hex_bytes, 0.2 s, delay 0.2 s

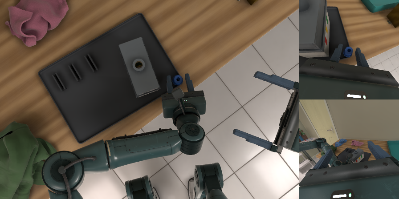R 202 642 28, -93 7 36, 36 -2 93, 110. L 87 924 111, -8 64 76, 99 -1 11, 41. Base. Camera 968, 1 100 6, 100 -1 0

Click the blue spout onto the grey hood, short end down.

80080080080080080000080380080F800800800D82800800800
